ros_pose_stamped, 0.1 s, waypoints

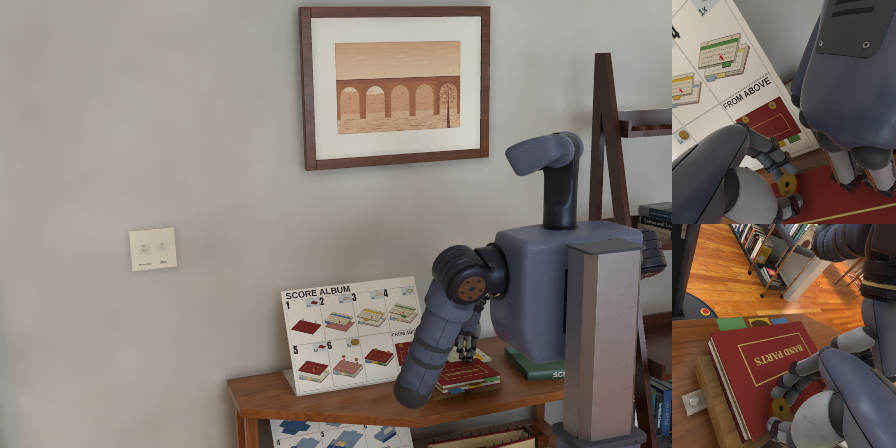R 499 -10 70, 0 1 -100, -62 78 1, 18, tips 15 30 124, 24 62 125, 6 64 125, -10 42 56, -22 42 51. L 494 101 71, 1 0 -100, -96 -28 -1, 17, tips 16 -30 124, 24 -62 125, 6 -62 125, -10 -43 56, -22 -42 51. Base. Camera -1315 901 886, 94 -27 -20, -28 -96 -3
right_pose: {position: {x: 0.4993, y: -0.0098, z: 0.0703}, orientation: {x: -0.329, y: 0.944, z: 0.005, w: 0.000}}
right_gripper: {position: 0.0176}
right_thumb: {thumb_x: 0.0145, thumb_y: 0.0304, thumb_z: 0.1242}
right_index: {index_x: 0.0239, index_y: 0.0624, index_z: 0.1252}
right_middle: {middle_x: 0.0065, middle_y: 0.0636, middle_z: 0.1248}
right_ring: {ring_x: -0.0104, ring_y: 0.0424, ring_z: 0.0558}
right_little: {little_x: -0.0220, little_y: 0.0417, little_z: 0.0508}
left_pose: {position: {x: 0.4940, y: 0.1012, z: 0.0707}, orientation: {x: -0.801, y: 0.598, z: -0.004, w: 0.000}}
left_gripper: {position: 0.0172}
left_thumb: {thumb_x: 0.0160, thumb_y: -0.0301, thumb_z: 0.1242}
left_index: {index_x: 0.0236, index_y: -0.0623, index_z: 0.1251}
left_middle: {middle_x: 0.0059, middle_y: -0.0623, middle_z: 0.1254}
left_ring: {ring_x: -0.0102, ring_y: -0.0426, ring_z: 0.0559}
left_little: {little_x: -0.0220, little_y: -0.0418, little_z: 0.0507}
base: {forward: 0.0000, left: 0.0000, turn_left: 0.000}

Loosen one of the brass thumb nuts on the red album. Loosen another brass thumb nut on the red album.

right_pose: {position: {x: 0.4985, y: -0.0091, z: 0.0704}, orientation: {x: -0.324, y: 0.946, z: 0.002, w: -0.001}}
right_gripper: {position: 0.0031}
right_thumb: {thumb_x: 0.0147, thumb_y: 0.0327, thumb_z: 0.1233}
right_index: {index_x: 0.0238, index_y: 0.0619, index_z: 0.1251}
right_middle: {middle_x: 0.0065, middle_y: 0.0631, middle_z: 0.1248}
right_ring: {ring_x: -0.0104, ring_y: 0.0433, ring_z: 0.0558}
right_little: {little_x: -0.0215, little_y: 0.0417, little_z: 0.0507}
left_pose: {position: {x: 0.4942, y: 0.1012, z: 0.0702}, orientation: {x: -0.798, y: 0.603, z: -0.002, w: 0.002}}
left_gripper: {position: 0.0036}
left_thumb: {thumb_x: 0.0164, thumb_y: -0.0314, thumb_z: 0.1238}
left_index: {index_x: 0.0240, index_y: -0.0615, index_z: 0.1247}
left_middle: {middle_x: 0.0059, middle_y: -0.0615, middle_z: 0.1252}
left_ring: {ring_x: -0.0098, ring_y: -0.0423, ring_z: 0.0561}
left_little: {little_x: -0.0214, little_y: -0.0409, little_z: 0.0513}
base: {forward: 0.0004, left: 0.0000, turn_left: 0.001}
